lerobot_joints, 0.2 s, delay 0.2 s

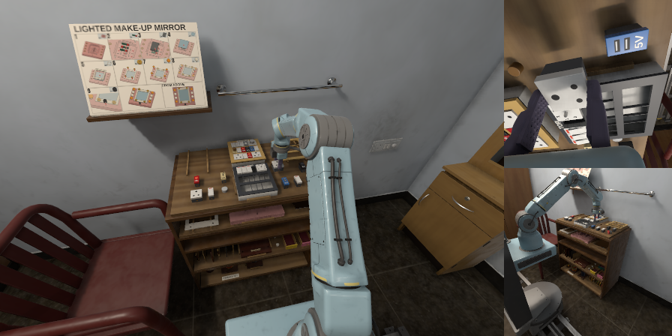R joints 13 47 10 74 -28 71 -112, 674 -78 880, 0 0 -100, -100 -2 0, 44. Torso joints 439. Base. Head -11 40. Camera 24 169 1437, 76 -14 -64, -19 -98 0
{"j1.pos": 13.0, "j2.pos": 46.6, "j3.pos": 10.4, "j4.pos": 74.2, "j5.pos": -28.4, "j6.pos": 70.6, "j7.pos": -111.7, "grip.pos": 60, "t1.pos": 438.9, "forward.pos": 0.0, "left.pos": 0.0, "turn_left.pos": 0.0, "pan.pos": -10.7, "tilt.pos": 39.8}

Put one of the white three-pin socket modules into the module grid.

{"j1.pos": 9.8, "j2.pos": 37.1, "j3.pos": 10.3, "j4.pos": 91.1, "j5.pos": -23.8, "j6.pos": 61.3, "j7.pos": -104.5, "grip.pos": 48, "t1.pos": 439.4, "forward.pos": 0.0, "left.pos": 0.0, "turn_left.pos": 0.0, "pan.pos": -10.8, "tilt.pos": 39.8}
